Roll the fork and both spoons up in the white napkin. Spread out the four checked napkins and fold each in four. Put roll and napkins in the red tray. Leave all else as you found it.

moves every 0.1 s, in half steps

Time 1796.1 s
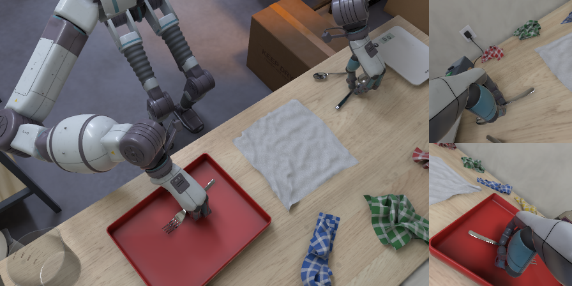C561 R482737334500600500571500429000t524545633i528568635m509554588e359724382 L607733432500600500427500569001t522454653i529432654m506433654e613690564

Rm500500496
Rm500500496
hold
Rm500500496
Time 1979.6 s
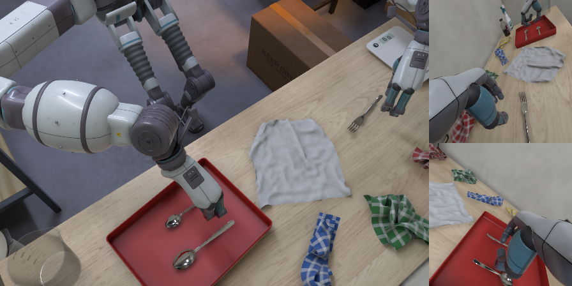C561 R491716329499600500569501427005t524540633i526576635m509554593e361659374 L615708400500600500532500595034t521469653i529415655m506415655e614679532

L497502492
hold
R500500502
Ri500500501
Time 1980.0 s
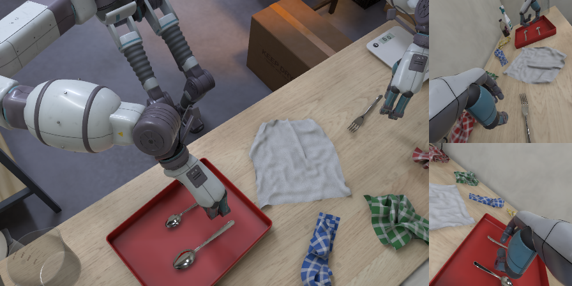C561 R492716329500600500569500428005t524540633i526576635m509554593e362659373 L614708399500600500532500595034t521469653i529415655m506415655e614680531

Rt501496506i499506508m499500505 L500500500
Rt501482516i499522517m498504524
Rt501467520i500540518m497531550
Rt500460513i501541509m498558552
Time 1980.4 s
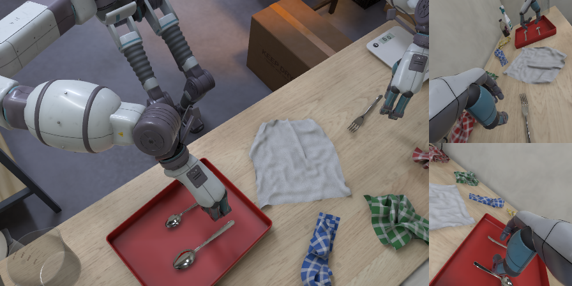C561 R492716329500600500569500428039t525522649i525601654m507560622e362659373 L614708399500600500532500595034t521469653i529415655m506415655e614680531

Rt498469504i502527500m499568532
Rt497481499i504512498
Rt497490498m500522501
Rm500507500
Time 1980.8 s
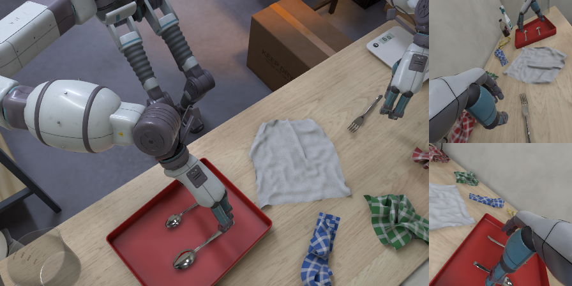C561 R492716329500600500569500428117t522490653i528629654m506626654e362659373 L614708399500600500532500595034t521469653i529415655m506415655e614680532

Ri501500500
Rt500503501i500496501m500498500 L498500498
R506500501500498500500t500507501i500493501m500494500 L495500489500502500500
R512500503500496500500t500510501i500490501m500491500 L490500479500504500500
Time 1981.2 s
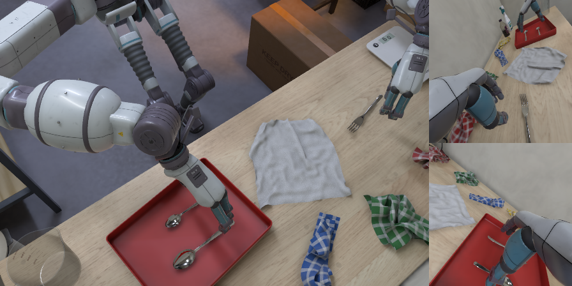C561 R493716329500600500570500428115t521490653i530625655m506627655e362659373 L614708398500600500533500594034t521469653i529415655m506415655e614680531

R518500504500496500500t500510500i500490500m500490500 L485502472500504500500
R522502504500496500500t500510500i500490500m500489500e515490495 L483504468500504500500
R524500506500496500500t500510500i500490500m500489500 L479504464500506500500
R525500508500496500500t500511500i500490500m500489500 L478504460500506500500
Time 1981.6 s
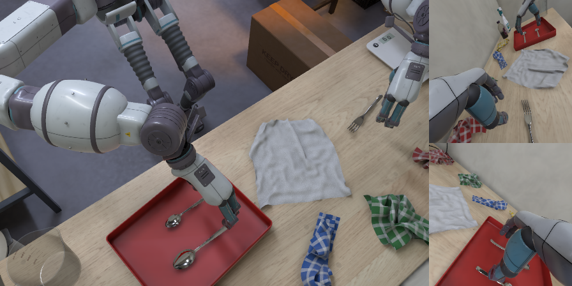C561 R497716330500600500572500430088t521504653i529611655m506614655e365658372 L610708392500600500536500593034t521469653i529415655m506415655e613680524

R528500507500494500500t500511500i500490500m500489500 L476506458500506500500
R529502507500494498500t500511500i500490500m500489500 L476506456500506500500e492494459
R531502507500494498500t500510500i500489500m500489500 L472506453500506500500
R531502509500494500500t500509500i500489500m500490500 L472506451500506500500
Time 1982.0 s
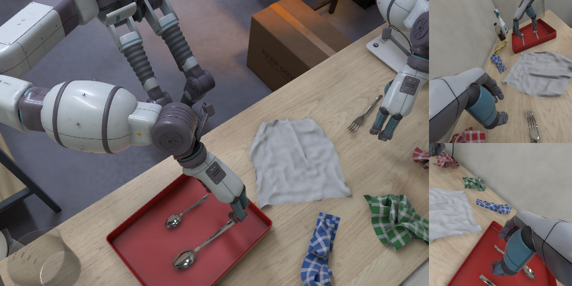C561 R503716331500600500575500433061t521517653i529598655m506599655e370658370 L605710382500600500540500591034t521469653i529415655m506415655e611680514

R533500509500494500500t500509500i500489500m500490500e527492492 L472508451500508500500
R533502509500494500500t500509500i500494500m500489500e529490493 L472510453498508500500
R531502509500494500500t500508500i500494500m500495500e525490494 L472510453498506498500
R531502509500494498500t500503500m500496500 L474510455500506498500
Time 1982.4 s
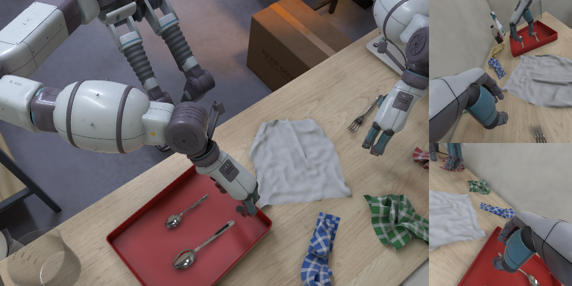C561 R509716333500600500577500436041t521527653i529588655m506588655e376656369 L600711373500600500545500589034t521469653i529415655m506415655e608680504

R531502509t500499500i500498500m500499500 L474510455500506500500
R531502507500496500500t501504499i500496499m500497499 L474510457498506500500
R529502509498496500500t500502500i501500500m500499500 L477510462498506500500
R527500509498496500500 L481510466
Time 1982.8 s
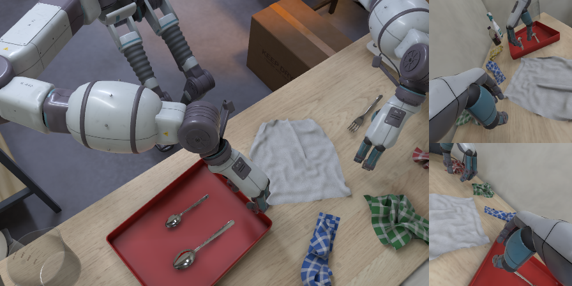C561 R516717335500600500579500439033t522531653i530584654m506585654e382656367 L594714363500600500549500587034t521469653i529415655m506415655e604681494

R527502509 L479510468500504500500
R528506507500498500500 L479514470500504500500
R528514507500496498500 L479520468500506500500e483502466
R529516509 L481524468
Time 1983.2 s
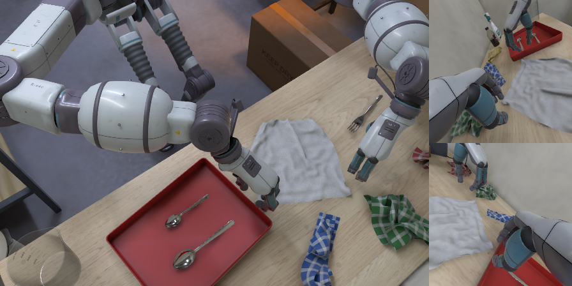C561 R522718336500600500581500441034t521530653i530585655m506585655e387656366 L589717357499600500552500585034t521469653i529415655m506415655e601682487

R529518509500498500500 L481522470500504498500
R525518508e524498496 L482524474500504498500
R523518508500498500500 L484522476498504500500
R522516506 L486522479498504500500
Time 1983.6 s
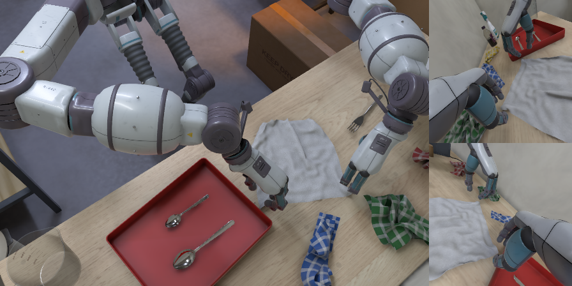C561 R528722338500600500582500442034t521530653i530585655m506585655e392656365 L586721351500600500555500584034t521469653i529415655m506415655e597684482

R518516504 L490516483
R512512503 L491512487500502500500
R506504503
hold
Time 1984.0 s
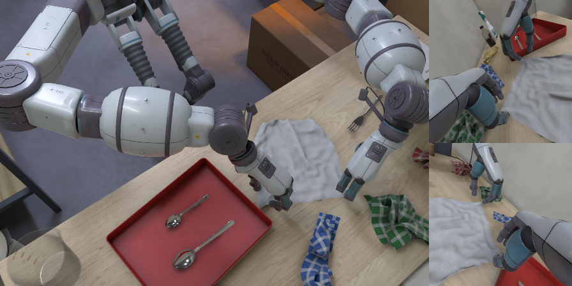C561 R531724339500600500582500442034t521530653i530585655m506585655e395657365 L584724348500600500556500583034t521469653i529415655m506415655e595686479

hold
hold
R500510498 L498510498
R500520498 L496520496
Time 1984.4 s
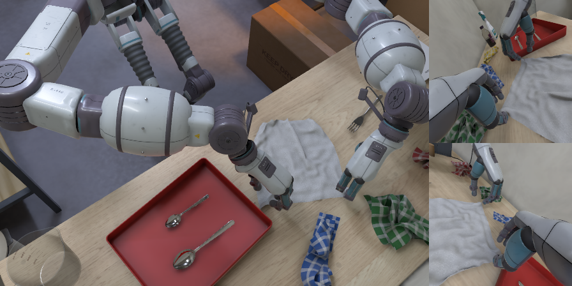C561 R531724339500600500582500442034t521530653i530585655m506585655e395658365 L584725348500600500556500583034t521469653i529415655m506415655e595686479

R502528498 L495528493
R502530498 L495530493
R502528500e506508499 L494526495
R502522500e502502500 L496520498e500504500
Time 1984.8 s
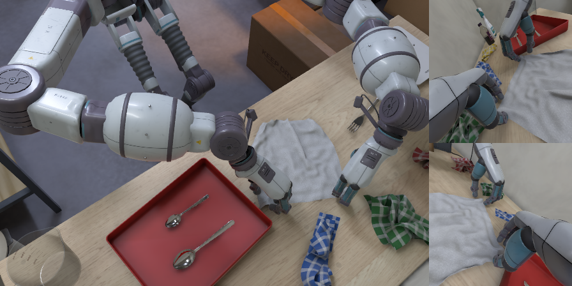C561 R531731339500600500582500442034t521530653i530585655m506585655e396660364 L583730347500600500556500583034t521469653i529415655m506415655e595689478

L498510500
R500502500
hold
hold
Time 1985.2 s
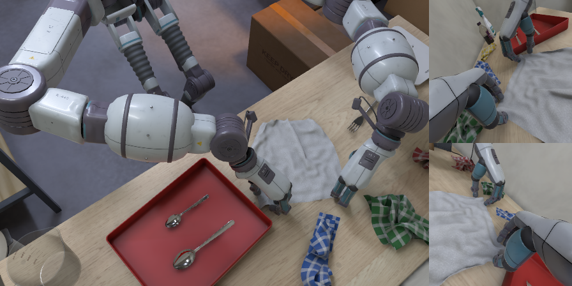C561 R531732339500600500582500442034t521530653i530585655m506585655e396660364 L582732347500600500556500583034t521469653i529415655m506415655e595689478

L500502498
R500502500 L500504500
R500504500 L500506500
R500506500 L500506500
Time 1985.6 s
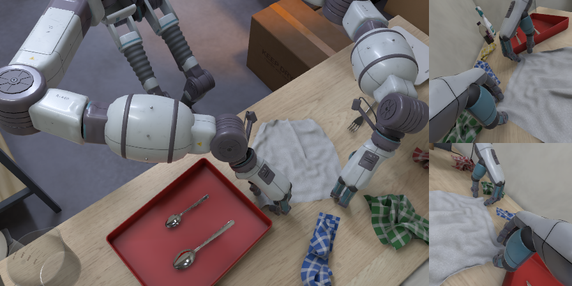C561 R531732339500600500582500442034t521530653i530585655m506585655e396660364 L582732347500600500556500583034t521469653i529415655m506415655e595689478

R500508500 L500506500
R500508500 L500508500
R500510500 Li501499500
Ri499500500
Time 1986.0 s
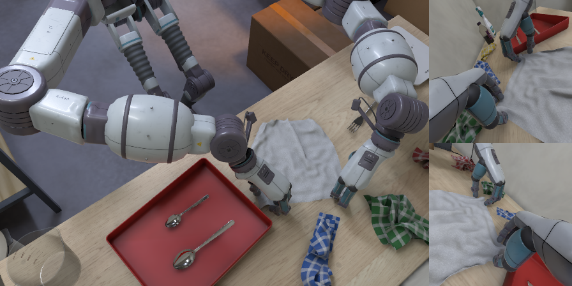C561 R531733339500600500582499442034t521531653i530585655m506585655e396661364 L582733347500600500556500583034t521469653i530415655m506415655e595690478

L500510500
R500508498
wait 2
Rt500504500i500496500m500496500 Lt500497500i500503500m500504500
Rt500506500i500495500m500495500 Lt500496500i500505500m500506500
Ri500494500m500495500
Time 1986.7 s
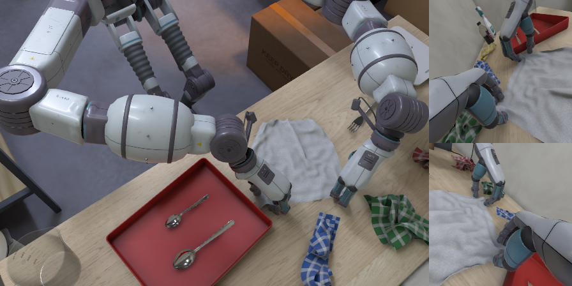C561 R531733339500600500582500442030t521532654i529582655m506582655e396661364 L582733347500600500556500583030t521468653i530417655m506418655e595690478

R500510498t500506500i500494500m500495500 Lt501495500i500505500m500506500
Rt500507500i500494500m500495500 Li500505500m500506500
Ri500494500m500494500 Lt501495500i500506500m500506500
Rt500508499i500494500m500494500 Lt500495500i500506500m500506500
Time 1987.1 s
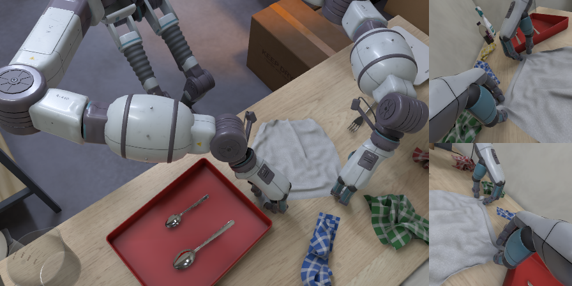C561 R531733339500600500582500442021t521535654i529576655m506577655e396661364 L582733347500600500556500583021t521465653i530422655m506425655e595690478

R500508496t500510499i500493500m500494500 L502512498t500495500i500506500m500506500
Ri500493500m500494500 Lt500495500i500507500m500506500
R500508498t500507499i500492499m500494499 Lt500495500i500507500m500506500
R500510500t500505500i500491499m500494500 Lt500495500i499509499m500506499
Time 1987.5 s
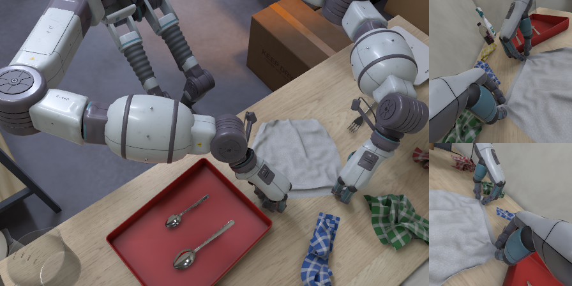C561 R531733339501600500582499442004t521545653i530570656m506568655e396661364 L582732347499600499556501583008t521459653i530428656m506433655e595690478

Rt500505500i500490498m500495500 L504512502t500495500i499506499m500506500
Rt500505500m500495500 Lt500495500i500504499m500505500
Rt500506499i500494498m500496499 L506510501t500494500
Rt501506499 Lt500494499m500502499
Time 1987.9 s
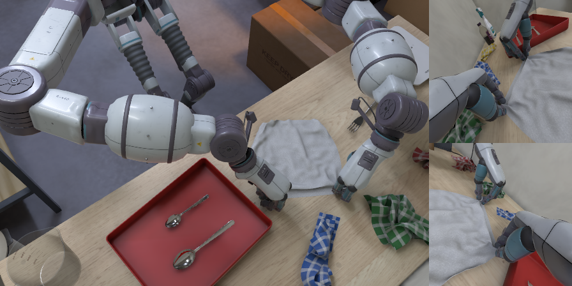C561 R531733339501600500582499442000t520549654i530566656m506563655e396661364 L582732347499600499556501583000t522454654i530429656m506439655e595690478

Rt502509497i499491497m500497498 L504512500t500493499
R498510498t503521492i499482493m500493496 Lt500494499i499503498
Rt504532486i498474489m501489494
Rt505534484i498473488m501489494 L504510500t499497499i499506498
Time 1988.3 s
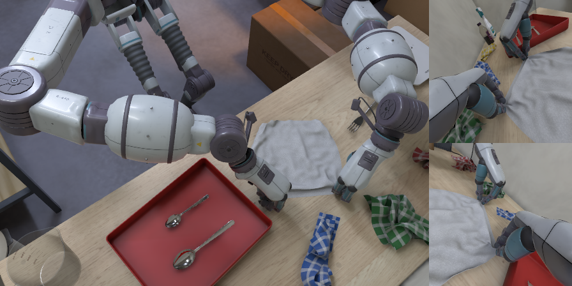C561 R531733339501600500582499442000t520552653i531564655m506561654e396661364 L582732347499600499556501583000t522450654i530429656m506438655e595690478

Lt501486495i499514496m501506497
R500508498 Lt502474489i499521492m501510494
L504510500t504466484i499526489m501513493
R498510498t506530486
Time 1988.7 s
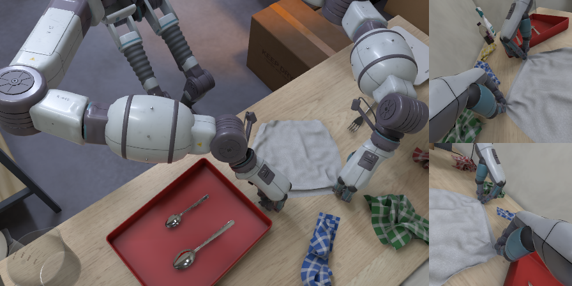C561 R531733339500600500582499442000t519554652i530561655m505561654e396661364 L582732347500600499556501583000t522449653i530431655m505439655e595690478

hold
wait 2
L504512500
hold
hold
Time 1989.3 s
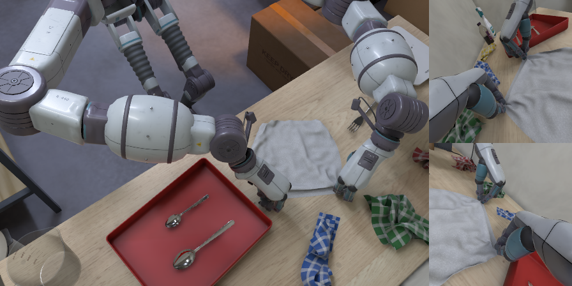C561 R531733339501600500582499442000t519554652i530561655m505561654e396661364 L582732347499600499556501583000t521450653i528432655m504442654e595690478

L502510498
hold
hold
L504512500
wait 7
R500504498 L504502500
R500494498 L504494500
